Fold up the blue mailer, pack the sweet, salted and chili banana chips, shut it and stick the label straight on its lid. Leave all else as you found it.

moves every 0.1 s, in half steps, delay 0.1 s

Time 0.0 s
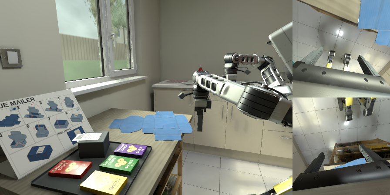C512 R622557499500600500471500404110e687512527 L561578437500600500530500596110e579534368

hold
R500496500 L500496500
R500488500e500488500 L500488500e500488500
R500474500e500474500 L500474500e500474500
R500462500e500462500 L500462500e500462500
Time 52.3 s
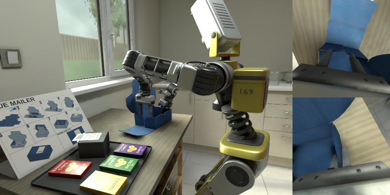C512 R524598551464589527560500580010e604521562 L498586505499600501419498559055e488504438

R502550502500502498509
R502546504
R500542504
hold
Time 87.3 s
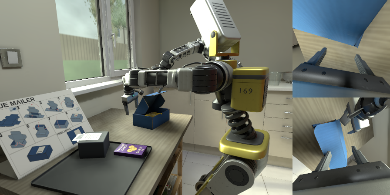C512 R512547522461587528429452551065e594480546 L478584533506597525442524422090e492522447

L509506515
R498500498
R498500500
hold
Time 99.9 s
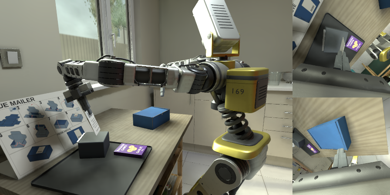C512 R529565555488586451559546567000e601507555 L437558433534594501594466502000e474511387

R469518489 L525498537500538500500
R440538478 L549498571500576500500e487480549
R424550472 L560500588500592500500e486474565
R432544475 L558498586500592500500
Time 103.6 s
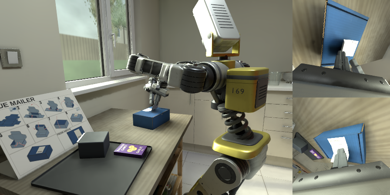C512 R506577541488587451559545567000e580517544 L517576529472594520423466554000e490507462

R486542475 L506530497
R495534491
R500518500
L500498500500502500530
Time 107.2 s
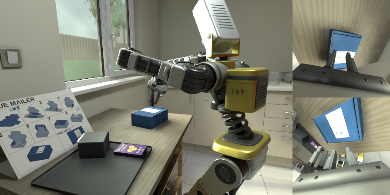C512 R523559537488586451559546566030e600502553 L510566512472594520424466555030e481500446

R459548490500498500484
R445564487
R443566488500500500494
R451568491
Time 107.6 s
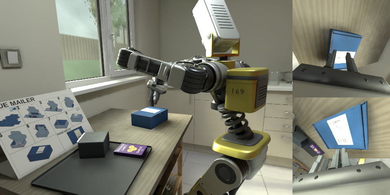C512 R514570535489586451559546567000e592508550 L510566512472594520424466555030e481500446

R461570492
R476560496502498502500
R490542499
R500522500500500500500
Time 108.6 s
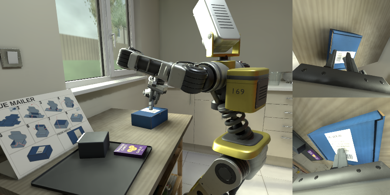C512 R507583534488586451558546567000e582519545 L510566512472594520424466555030e481500446

R530478479e536462522
R554490463
R543506472
R515514489
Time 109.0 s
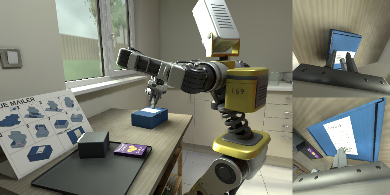C512 R514581529489586451558546567000e590513550 L510566512472594520424466555030e481500446

R502522500
R500524500
R500516500
R500508500
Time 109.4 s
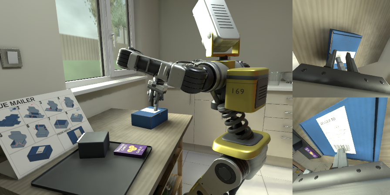C512 R515584528488586451558546567000e590514550 L510566512472594520424466555030e481500446

R500488500
R502464504500500500515
R504432520
R510414539500500500523
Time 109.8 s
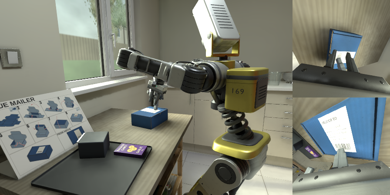C512 R515579529489586451558546567015e591511551 L510566512472594520424466555030e481500446

R511408551
R511416549
R507446529
hold
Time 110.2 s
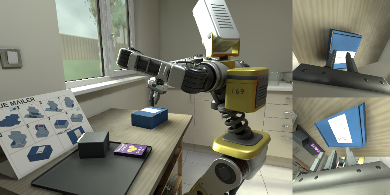C512 R517562538488586451558546567030e594505551 L510566512472594520424466555030e481500446

hold
hold
hold
hold
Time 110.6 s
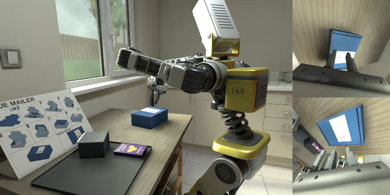C512 R518560539489586451558546567030e594504551 L510566512472594520424466555030e481500446

hold
hold
hold
hold
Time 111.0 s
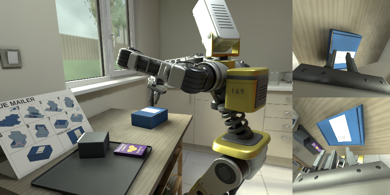C512 R518560539489586451558546567030e594504551 L510566512472594520424466555030e481500446

done
